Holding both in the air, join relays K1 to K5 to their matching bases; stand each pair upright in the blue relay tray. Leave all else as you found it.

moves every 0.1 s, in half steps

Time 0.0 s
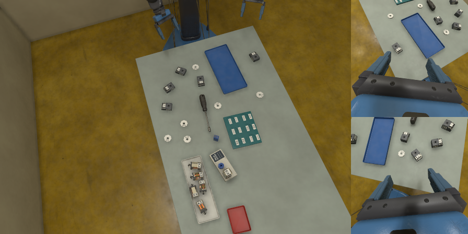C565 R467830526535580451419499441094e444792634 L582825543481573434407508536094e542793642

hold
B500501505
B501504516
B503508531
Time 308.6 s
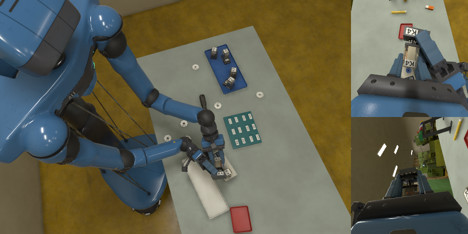C565 R521820317562472427524596484039e418802333 L524823333523574437403525495034e445803410

hold
hold
L499500496
hold
L498498494
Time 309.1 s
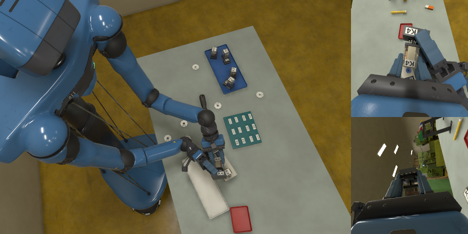C565 R521820317562472427524596484039e418802333 L524823333523574437403525495034e445803410

hold
L499500496
L501502496
hold
L501502496
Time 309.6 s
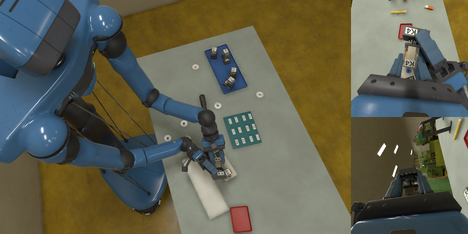C565 R521820317562472427524596484039e418802333 L524824332522574437403525495034e446803410

L503502495
L503504495
L503500495
hold
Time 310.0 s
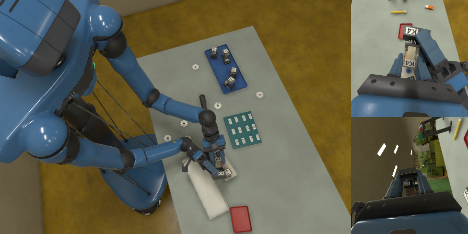C565 R521820317562472427524596484039e418802333 L525824332522574437403525496034e446803409

L505500496
L505500496
L505498496
L505498496
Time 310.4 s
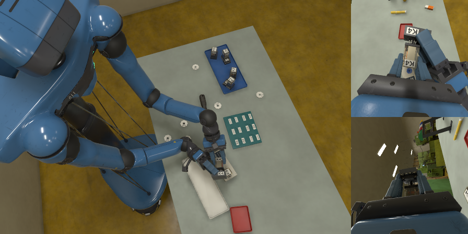C565 R522820317562472427524596484039e418802333 L525824332522574437403525496034e447803409

L505498496
L501500497
L497500497
L497500497499500503500
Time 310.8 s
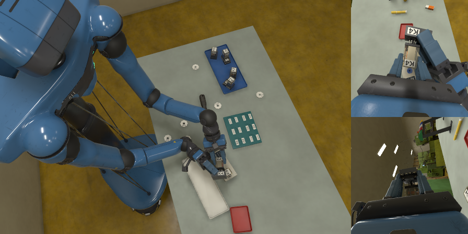C565 R521820317562472427524596484039e418802333 L525823333522574437403525495034e447803409

hold
L497498497501500502500
L499498496501500502500
hold
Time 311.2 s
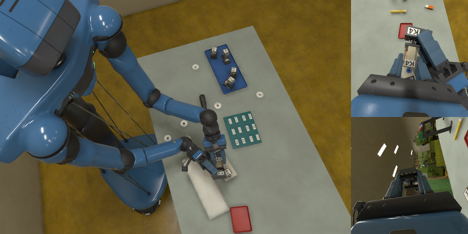C565 R521820318562472427524596484039e418802333 L525823333521575437403523496034e447803409

L501498496
L501496497
L501494497
L501492496
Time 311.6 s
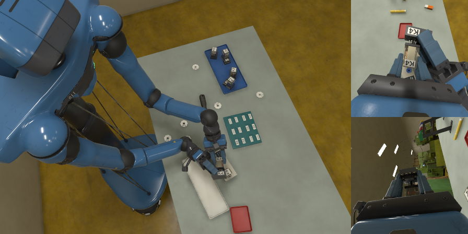C565 R521820318562472427524596484039e418802333 L525823333520575437403523496034e448802409

L501492496
L499492496
L499492498
L499492496
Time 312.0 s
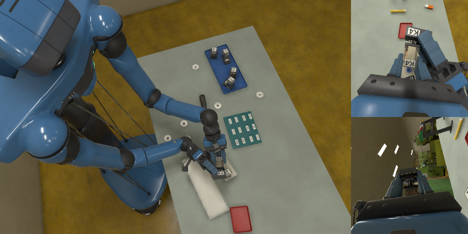C565 R521820318562472427525596484039e418802333 L525822333520575438403523496034e448802408

L497492497
hold
L496494495
L496496495
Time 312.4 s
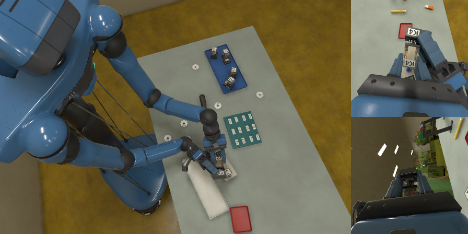C565 R521820318562472427524596484039e418802333 L525822333521575438403523496034e448802409

L494496496
L492494496
hold
L492496494
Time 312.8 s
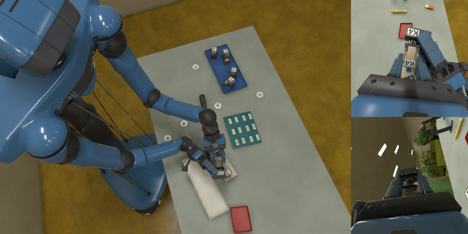C565 R521820318562472427525596484039e418802333 L525822333521575438403523495034e447803409

L492496494
L492496494
L492496494
hold
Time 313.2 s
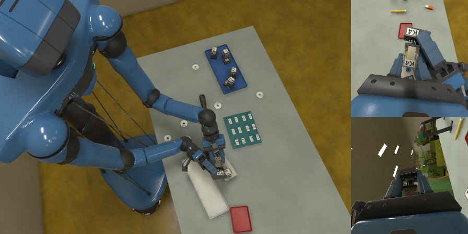C565 R521820318562472427525596484039e418802333 L524822333522575438403523495034e447803409

L492496496
L492496496
L494498494
L494500494
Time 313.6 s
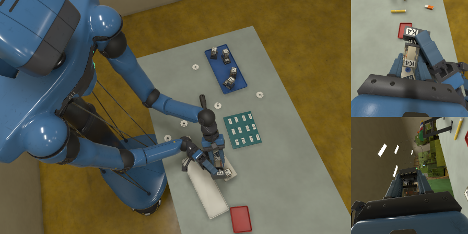C565 R521820318562472427525596484039e418802333 L524822333522575438403523495034e446803409

hold
L494500494
L494502494
L494502496
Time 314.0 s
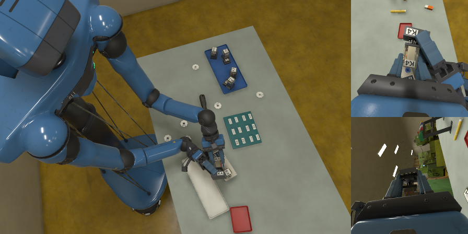C565 R521820317562472427524596484039e418802333 L524823333522575437403523494034e446803409

L494502496
L496500495
L498498494
hold
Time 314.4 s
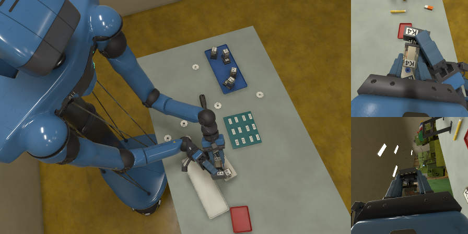C565 R521820317562472427524596484039e418802333 L524823333521575437403523495034e446803409

L498500494499502498500
hold
L496502495
L494504496
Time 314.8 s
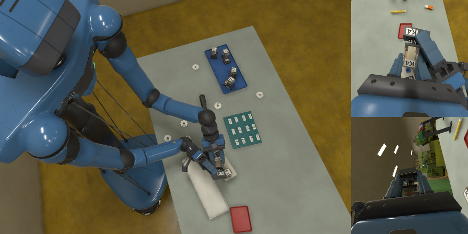C565 R521820317562472427524596484039e418802333 L524823333522575437403524495034e446803409

L496506495
L500504494
hold
L501502496
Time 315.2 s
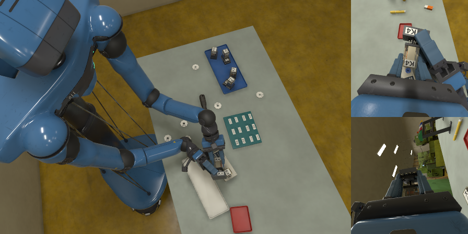C565 R521820317562472427524596484039e418802333 L524824332521574437403524495034e446803409

L503504495
L503504497
L503502497500500500500
R500496506 L503500495
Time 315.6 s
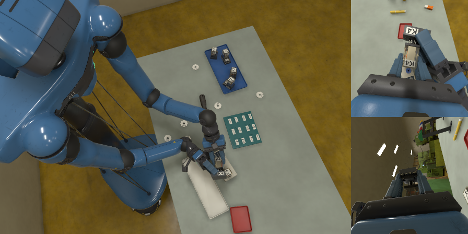C565 R521820317562472427524596484039e418802333 L525824332521574436403524496034e447803409

L503500495
L503498497
L503500497
L499502496
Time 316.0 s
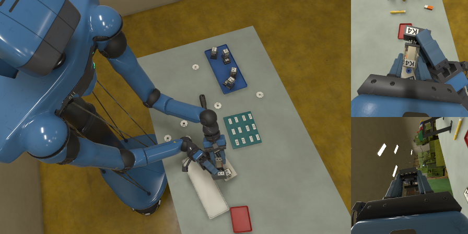C565 R522820317562472427524596484039e418802333 L525824332521574436403524496034e447803409

L497500497501500502500
L497500497499500504500
L499500496499500504500
hold
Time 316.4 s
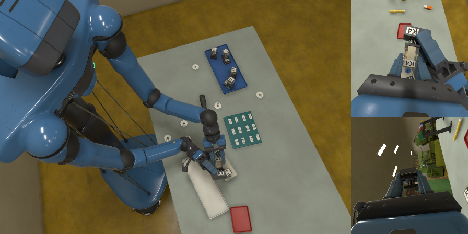C565 R521820317562472427524596484039e418802333 L525824332519575437402522496034e448803409

hold
L497498499
L497498503
L497498509499500498500
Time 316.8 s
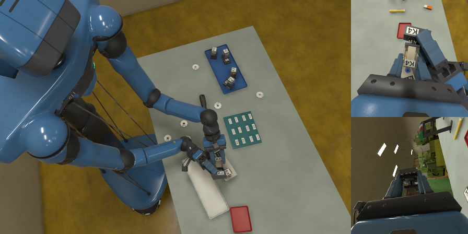C565 R521820318563472427524596484039e418802333 L525824333519575437402522496034e447803409

L496498514499500496500
L498500513
L499500509
L499498504
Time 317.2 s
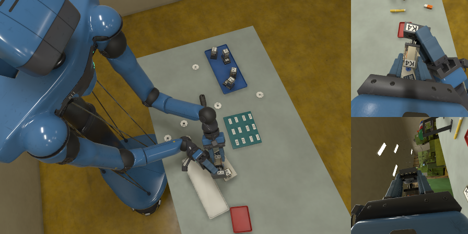C565 R521820318563472428524596484039e418802333 L524824335520574436403523496034e446803410

hold
hold
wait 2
L499498498499500498500
L500498494
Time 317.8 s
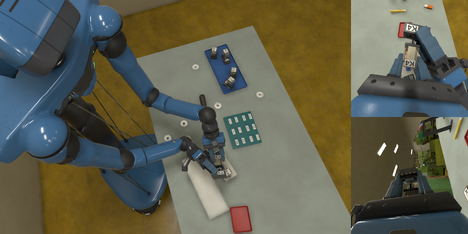C565 R521820318563472427524596484039e418802333 L524823335521574436403523496034e446803410

L499498490501502497500
L500496487
L500496487500500500500
L500496487
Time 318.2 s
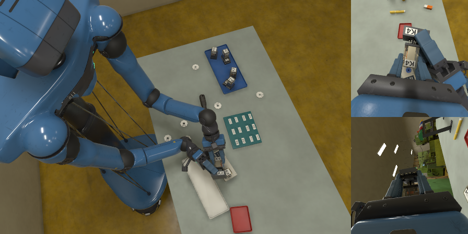C565 R521820318563472427524596484039e418802333 L524823333521575437403524497034e446803409

hold
hold
hold
L499498498
L499498503
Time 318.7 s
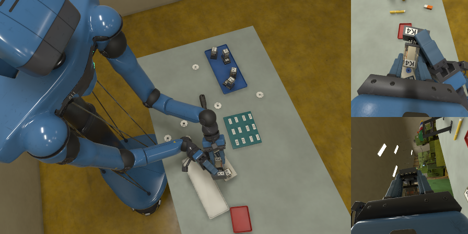C565 R521820317562472427524596484039e418802333 L524823332521575437403524497034e447803409

L499500509
L501502515
L501502515
L499500511
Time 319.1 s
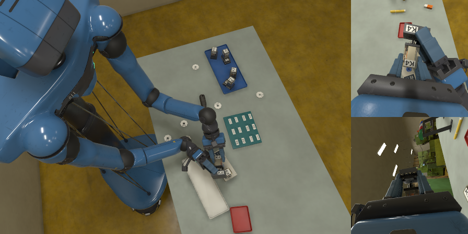C565 R521820318563472428524596484039e418802333 L524823335521574436403524496034e446803410

hold
hold
hold
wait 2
L507496496
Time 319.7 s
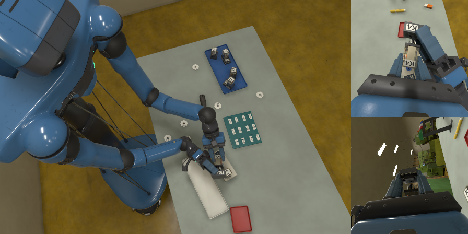C565 R521820318563472427524596484039e418802333 L524824335521574437403524496034e446803411

L512494492
L510496491
L503498491499500498500
L499496490
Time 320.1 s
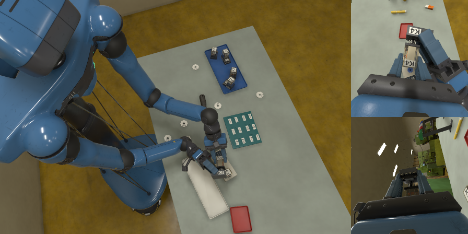C565 R521820318563472427524596484039e418802333 L526823333521574436403525496034e448803409

L497496490
hold
hold
hold
R501498502 L501498496
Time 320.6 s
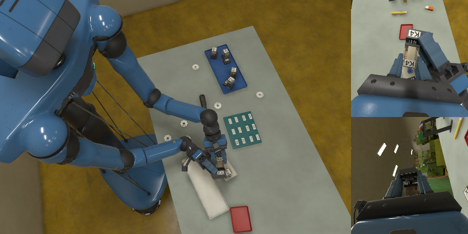C565 R521820318563472427524596484039e418802333 L526823332522574436403525496034e448803409

R501498504 L499498492500502500500
R502498506500498500500 L499496490498502501500
R501500508500496500515 L499496490498502501500
L499496490
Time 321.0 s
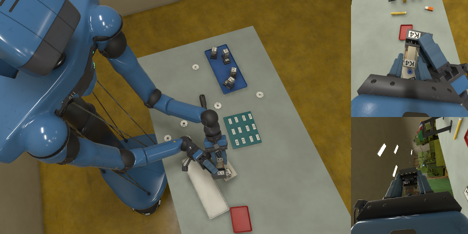C565 R521820318562472427524596484039e418802333 L526822332521574436403524497034e449802408

hold
hold
hold
hold
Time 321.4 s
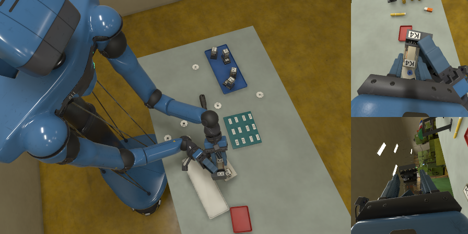C565 R521820319563472428524596484054e418802333 L526822330520574436403524497034e449802408

R501498502498498501500 L501498502499502498500
R506496504494492502500 L504498507499510498500
R511494507490484501500 L511496513499518496500
R514492512486474502500 L517494520500526494500
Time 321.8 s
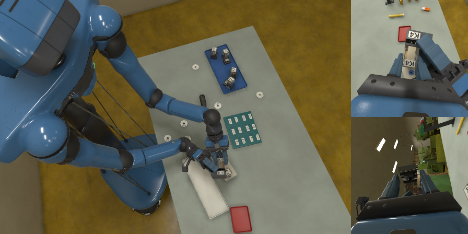C565 R523819320567470432524595483054e416803332 L527822331518574435403526503034e451801408

R515490514483468506500 L520494523499532492500
R513488513482468508500 L522492522499534492500
R510488511482468508500 L520492523501536491500
R506488513482468510500 L519492521501536491500
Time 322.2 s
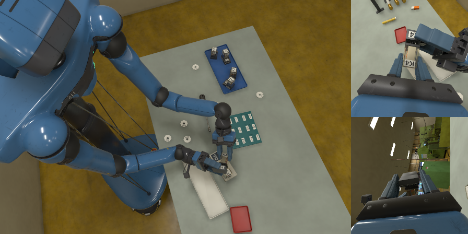C565 R526817323583466456525594475054e407806326 L532821337504573432410532529034e459798408

R504490513482470510500 L517492520499534492500
R501492510486474509500 L514494517500528494500
R499492509490480508500 L513494513501522496500
R497494505493488504500
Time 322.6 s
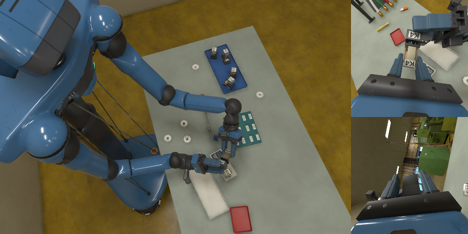C565 R527815325592469477524592470054e399807323 L535820340492573433421536549034e467794407

hold
L498500501500500500500
hold
L500498500
hold
R500500500
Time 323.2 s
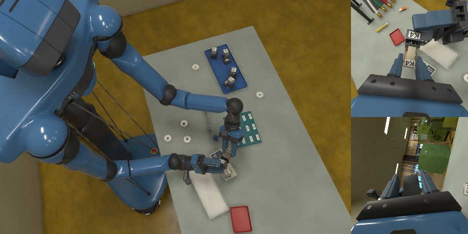C565 R527815325593469479524592469054e398807323 L536819341492574433421536550034e467794407

hold
R500498500500500500460
R500498500500500500460
R500500500500500500460
R500500500500500500460
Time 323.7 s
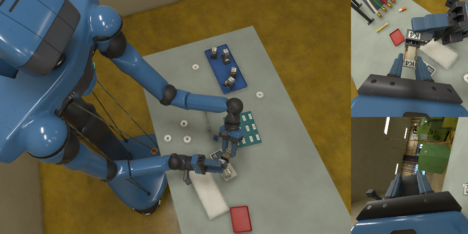C565 R527815325593469479524592469039e398807323 L536819341492573433421536550034e467794407

R498498501500500500490
R498498501500500500490
R501498502500500500490
R502498506 L496498495500500500500
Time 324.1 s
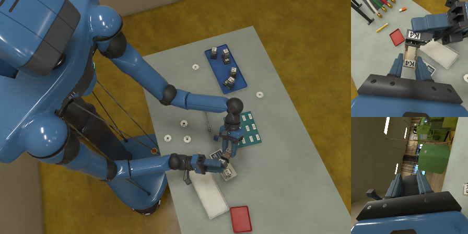C565 R527815325593469479523592469039e398807323 L536819341492573433421536550034e467794407

R506498511500498500500 L490498489498502501500
R510498518500496500500 L486498483
R511498522500494500500 L483498480496504501500
R515496527498492501500 L479498475495506504500
